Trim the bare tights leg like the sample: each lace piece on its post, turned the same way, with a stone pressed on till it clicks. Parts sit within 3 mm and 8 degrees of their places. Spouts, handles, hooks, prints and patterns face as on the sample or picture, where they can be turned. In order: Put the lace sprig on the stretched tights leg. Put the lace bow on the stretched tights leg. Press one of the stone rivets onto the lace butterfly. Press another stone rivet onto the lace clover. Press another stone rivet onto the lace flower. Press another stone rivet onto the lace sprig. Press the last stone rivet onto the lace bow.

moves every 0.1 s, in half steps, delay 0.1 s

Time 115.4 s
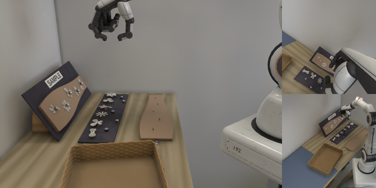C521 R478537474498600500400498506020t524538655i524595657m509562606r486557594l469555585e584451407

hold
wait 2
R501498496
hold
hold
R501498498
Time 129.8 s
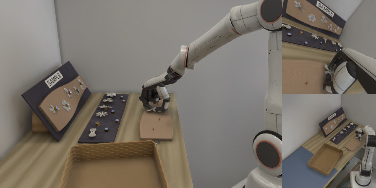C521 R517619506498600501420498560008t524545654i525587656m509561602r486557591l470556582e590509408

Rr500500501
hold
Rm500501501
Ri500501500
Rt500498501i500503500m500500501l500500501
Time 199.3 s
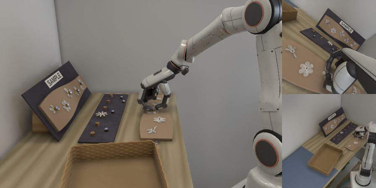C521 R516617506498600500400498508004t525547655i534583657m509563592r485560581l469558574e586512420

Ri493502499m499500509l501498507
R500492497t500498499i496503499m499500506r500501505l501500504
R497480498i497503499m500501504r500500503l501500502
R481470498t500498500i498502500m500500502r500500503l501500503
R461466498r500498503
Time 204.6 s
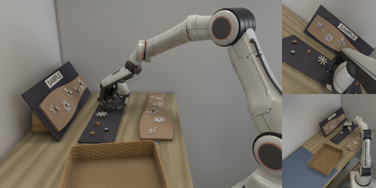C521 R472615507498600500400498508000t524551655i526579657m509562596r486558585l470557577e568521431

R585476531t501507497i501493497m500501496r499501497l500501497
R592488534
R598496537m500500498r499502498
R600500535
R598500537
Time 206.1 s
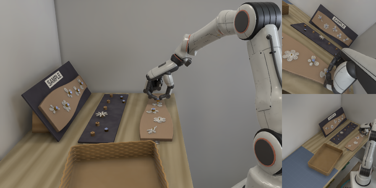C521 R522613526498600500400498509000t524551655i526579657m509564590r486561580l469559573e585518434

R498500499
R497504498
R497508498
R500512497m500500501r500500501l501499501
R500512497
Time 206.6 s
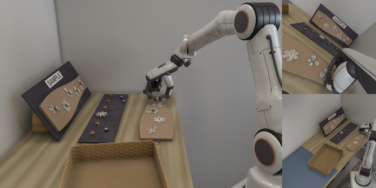C521 R521614526498600500400498509000t524551655i526579657m509563593r486559583l469558575e585518434

R500508497
R500504497
R500502497
hold
hold
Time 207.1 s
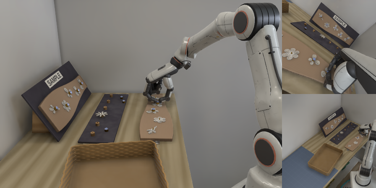C521 R521617526498600500400498509000t524551655i526579657m509563594r486559584l469557576e585519435

hold
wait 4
R498502496t501506497i501495497
R498506496t501508497i501492496m500500499r500500499l500501499
R500512497t501510495i501491495m500500497r500501497l500501498
R500516497500498500500t502512495i501490495m500501496l500501497
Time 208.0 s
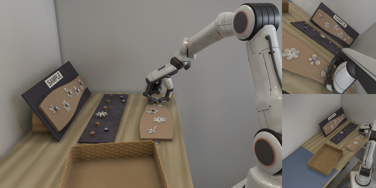C521 R521617526498600500400498509000t524551655i526579657m509563594r486559584l469557576e585519435

R500520497t503514494i503488494r500501497l500501498
R500526497t503516493i503487493m500501498r499501498l500501498
R498530496t503517492i503485492
R499532494t502519492i502484491
R499528494r500501499
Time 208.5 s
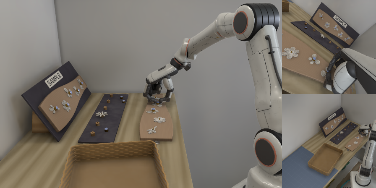C521 R521618526497600501400497508000t525550654i528579656m509564590r485561580l468559572e585519436

R499524494i501484492
R499518492
R499510492
R499504494
R498498496
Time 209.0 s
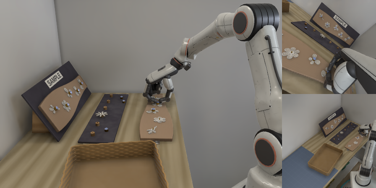C521 R521618526498600500400498508000t524550654i527579656m509564590r486561580l468559572e585519435

R498496496
R498492496
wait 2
Rt503514493i502487492
R498496496t501505498i501495498
Rt500499500i500501500
Rt500498500i500502500
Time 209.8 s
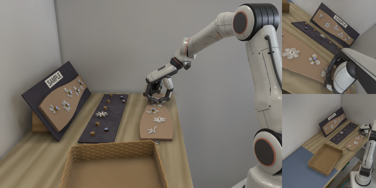C521 R521617526498600500400498508000t523551656i527579657m509564590r486561580l468559572e585519435

Rt500498500
Rt500497500i499503500
Rt500495500i499504500
Rt500497500i499505500m500499504r500499502l500499502
R500500500t501500499m500498509r500500505l502496504
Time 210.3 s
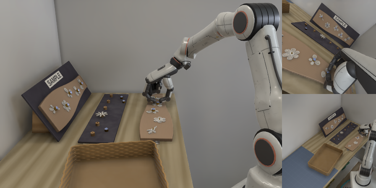C521 R521617526498600500400498508005t523547656i526582657m509564590r486561580l468559572e585519435

Rt501502499i499501499m500497511r500498506l501499506
R500496497t501499499i499503499m499499510r500495506l501499504
R500486497m499500503r500497506l500501505
R490476500i500502500m500500503r500499507l500500504
R476468504m500500503l500500504
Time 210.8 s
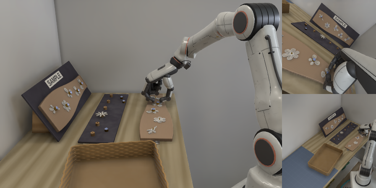C521 R521616526498600500400498508008t524546654i525588656m509561602r486557588l469557579e585519435

R454468510r500500503
R432476515l501500502
R414486519m500501501r500500501l501499501
R406494520l501499501
R404498522l501499501
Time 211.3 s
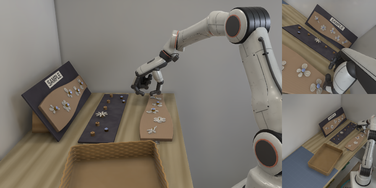C521 R507609529498600500400498508009t524545654i525588657m509561605r486557593l469556584e579522439

R407502521
R420508518
R435514515
R460518509
R482518504
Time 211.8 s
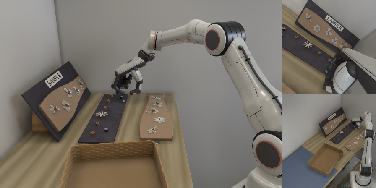C521 R484611535499600499400499507009t524545654i525588657m509562606r486557594l470556584e568533448

R494512501
R500504500
hold
hold
hold
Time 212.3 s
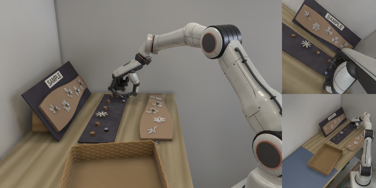C521 R482614536498600500400498508009t524545654i525588657m509562606r486557594l470556584e566535449

hold
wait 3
R501502498
R498506499
R497510500
R496514499
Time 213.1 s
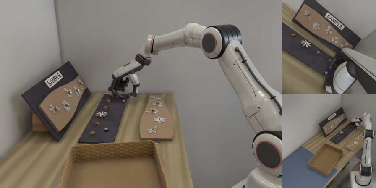C521 R481615536498600500400498508009t524545654i525588657m509562606r486557594l470556584e566535449

R497518498
R498518499
R498512499
R500506497
R500500497
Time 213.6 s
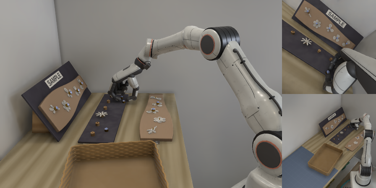C521 R481620536498600500400498508009t524545654i525588657m509562606r486557594l470556584e565536450

hold
Rt500503500i500497500
Rt500505500i500495500
Ri500495500
Rt500503500i500495500
Rt500502500i501495500
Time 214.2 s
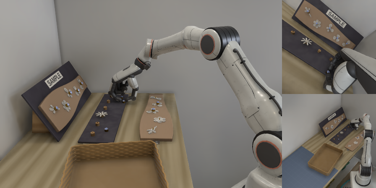C521 R481620536498600500400498508003t524549654i525584657m509562606r486557594l470556584e565536450

Rt500502500i501495500
Rt500503500i501494500
Rt500499500i500499499
Rt500501499i500498498m500500499r500500499l500500499
Rt501504498i501496497m500500496r500500496l500501497
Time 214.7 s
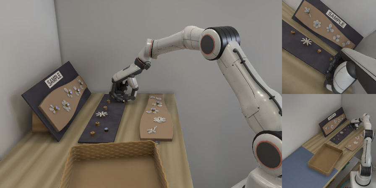C521 R481619536498600500400498508000t524550655i526579658m509562606r486557594l470556584e565536450

Rt501507497i501494497m500499495l501501496
Rm500500495r500500496l501501496
Rm500500495r500500496l501501497
Rm500500496r500500496l501501497
Rt501505498i501495498m500500496r500501496l500501497
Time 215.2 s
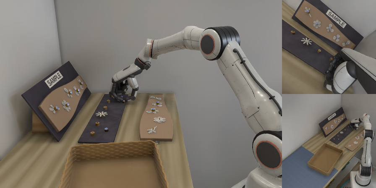C521 R481620536498600500400498508000t524550655i526579656m509562599r486557589l470557579e565536450

Rt500503499i500497499m500500496r500501496l500501497
R501490498m500501496l500501497
R502480497m500501498r499502498l500500499
R507464488t501503499m500501500
R517456475
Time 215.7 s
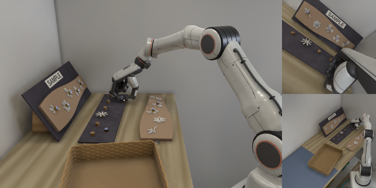C521 R481618536498600500400498508000t524550655i526579657m509563593r486558583l470559575e566535450

R535460456
R549470437m500500501r500500501l501499501
R560482423t501504498i501496498
R564492418m500500499r500501499l501500499
R565500414498500499500t500505498i501495498m500501497r500501497l500501498
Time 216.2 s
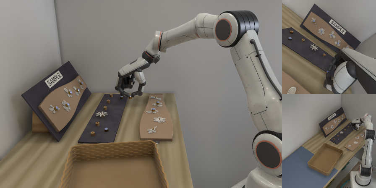C521 R491609523497600501400497508000t524550655i526579657m509563594r486559584l469558576e574522437

R565500414t500506497m500501496l500501497
R566500412t500507497i501494497r500501497l500501498
R565500417
R564500418t501507497i501493497m500500499
R561502418
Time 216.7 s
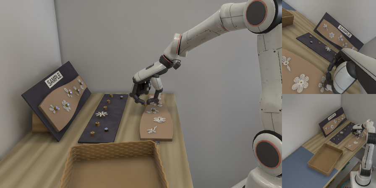C521 R509609501497600502400496508000t524551655i526579657m509564590r486560580l469559573e587511415

R551508431
R538514448
R523516470
R511516486
R504510495
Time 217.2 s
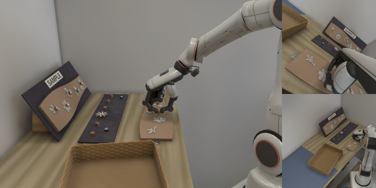C521 R521612485497600501400497508000t524551655i526579657m509564589r486560580l469559573e594508400

Rt501505498i501495497
Rt501503499i501496498m500500501r500500501l501500501
Rm500499503r500500502l501499502
Rm500499504r500499503l501499503
R498504499t500504498m500499504
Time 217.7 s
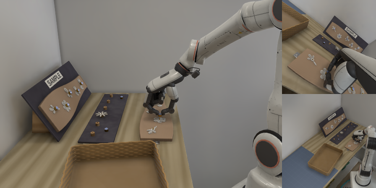C521 R521613485498600500400497508000t524550655i526578657m509563590r486560581l469559574e594508401

R498508499
R498512499
R498512499
R500510497
R500506497
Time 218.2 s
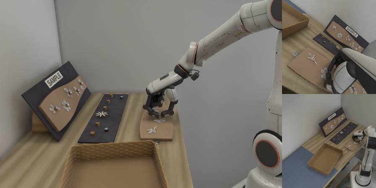C521 R521616485498600500400498508000t524550655i526578657m509562594r486559583l469558576e594508402

hold
hold
hold
R501504498t501506498i501495497r500500501l501499501
R501508498t501508496i501492495m500500499r500500499l501500500
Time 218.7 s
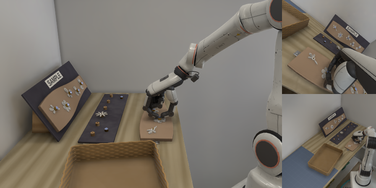C521 R521617485498600500400498508000t524550655i526578657m509562594r486559583l469558576e593508402

R498512499t501509496m500501497r499501497l500501498
R500516497t502510495i502490494
R501520498t502513495i502489494m500501497r499501497l500501498
R501526498t502515495i502487494r500501498
R501528498t503516494i503486494m500500498l500500499
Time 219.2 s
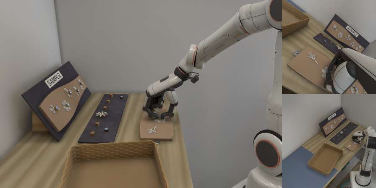C521 R521618485497600501400497508000t524550654i526579656m509564591r485560581l469559574e593508403

R500532497t503518493i503484493
R500530497t503519492i503483492
R501524496
R501518496
R501512493
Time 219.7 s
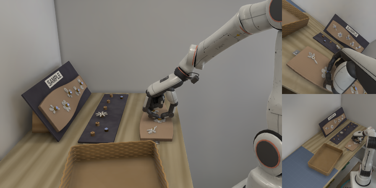C521 R521618486497600501400497508000t525550654i530578655m509564589r486561580l468559573e593508403

R501506493
R501500493
R501496493
R501494493
hold
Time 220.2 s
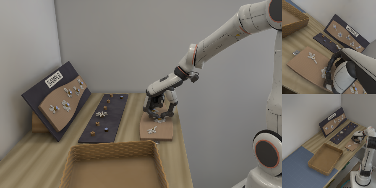C521 R521617485498600500400498508000t525551655i531578657m509564589r486561580l468559573e593508403

hold
hold
hold
R499502494
R499506494
R499510494
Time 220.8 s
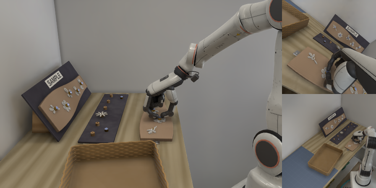C521 R521617485498600501400498508000t524551655i531578658m509564589r486561580l468559573e593508402

R499516494
R501520493
R501524493
R501530493
R501534493
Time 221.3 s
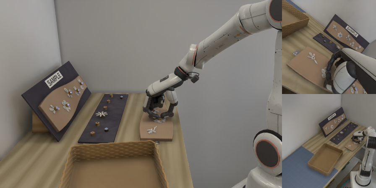C521 R521617485497600501400497508000t524550654i531578657m509564589r486561580l468559573e593508403

R502538491
R502540491
R502536491
R502530491
R502522491
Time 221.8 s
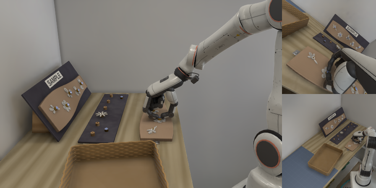C521 R521618485497600501400497508000t524550653i531578655m509564589r486561580l468559573e593508403

R502514491
R502506491
R502500491
R501496493
R501492493
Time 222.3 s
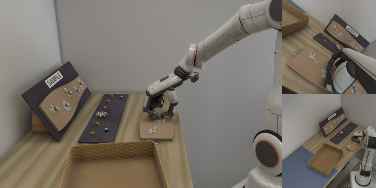C521 R521617485498600500400498508000t524551655i531578657m509564589r486561580l468559573e593508403

hold
hold
R499498494
hold
hold
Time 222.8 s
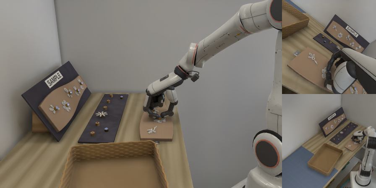C521 R521616485498600501400498508000t523552655i531578658m509564589r486561580l468559573e593508402

R499502494
R499506494
R499510494i499483489
R499514494
R500518497
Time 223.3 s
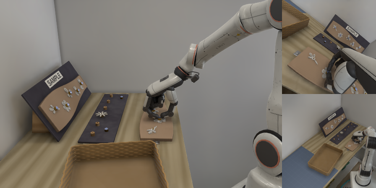C521 R521617484497600500400497508000t521551655i526578658m509564589r486561580l468559573e593508402

R500522497
R501528496
R501534496
R501538496
R501542496
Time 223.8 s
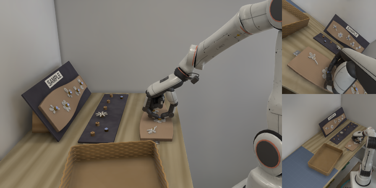C521 R521618485497600501400497508000t522549653i526578655m509563589r486561580l468559573e593508403

R502546494
R502546494t504520494i503484493
R502542494
R502538494
R502530494
R502524494
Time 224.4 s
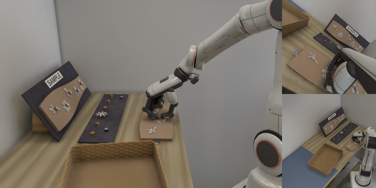C521 R521618485497600501400497508001t523549653i527578655m509563589r486561580l468559573e593508403

R502518494
R501510496
R501504496
R501498496
R501494496
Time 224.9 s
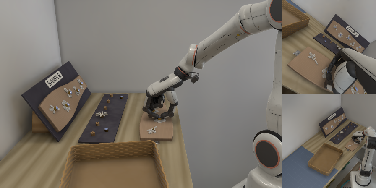C521 R521617485498600501400498508000t523551655i526579657m509563589r486561580l468559573e593508402

R498492496
R498492496t504518490i503483489
hold
hold
hold
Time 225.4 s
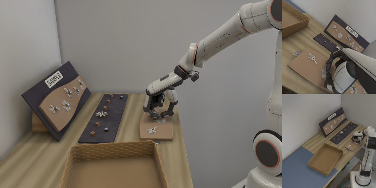C521 R521616484498600500400498508000t522551655i535576657m509563589r486561580l468559573e594508402

R498496499
R498494499t508517491
R498494499
Rt504511495i495492496m500501500r500501499l501501499
Rt505513494i496491495
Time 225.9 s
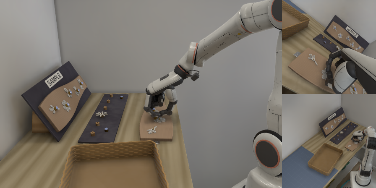C521 R521615484498600500400498508000t522558652i533571654m509564589r486561580l468559573e594508401

Ri498489494
Rt505513494i500488493
Ri497488494
Ri503487493
Rt505510495i502489494m500501498r499501498l500500499
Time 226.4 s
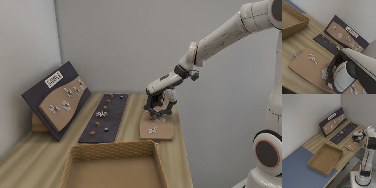C521 R521615484498600500400498508000t521559652i528572655m510564589r486561579l469560572e594508401

Rt505507497i501493496m500501496r500501498l500501498
R498496499t505503498i502498497m500500499r500500499l500500499
R498490499t504494500i500509500m500497509r500497506l501498505
R494484501t502484503i498518502m499496515r500496512l502495508
R486480502t502483504i498519503m499499510r500497509l501496512
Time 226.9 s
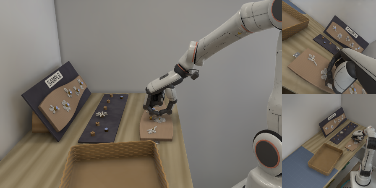C521 R521614484498600500400498508000t523555652i528577655m510563592r486560581l469559573e594508401

R476484504t500489501i497511501m499500509
R471490505m500500506r500500503
R473496505t500500499l501500502
R480496502t500501500r500500503
Ri500499500r500500503l501500501
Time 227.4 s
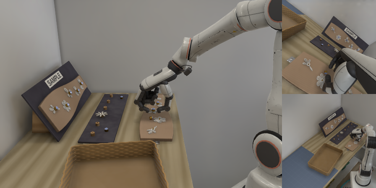C521 R514611486498600500400498508014t524541654i525592657m509561605r486558590l469555584e593508403

R497498500
Rr500499502
Rt501501500
hold
R501500498500502500500
R501500498497504500500t500501500
R500500497497508500500
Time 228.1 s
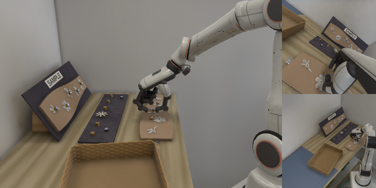C521 R513611486498600500400498509012t525543654i525591657m509561605r486557594l470555585e592508404

R501500498497514500500
R501500498496520502500
R501500498494526501500
R500500500493530502500
R501500498493534502500
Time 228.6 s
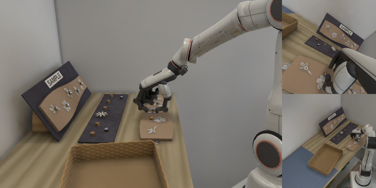C521 R514611486497600496403498524012t524544654i525591657m509561605r486557594l470555585e593508401

R501500498493536502500
R500500497492536504500
R501500498493536505500
R502500497493536505500
R502500497493536505500
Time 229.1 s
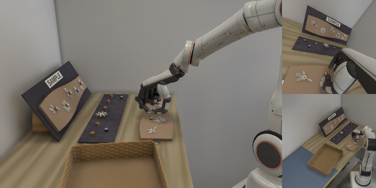C521 R514612486491599490416498555012t524544654i525591657m509561605r486557594l470555585e596507396

R501502498493536505500
R501500498495536506500
R502500497495534506500
R504500495495534506500
R501502496497536508500
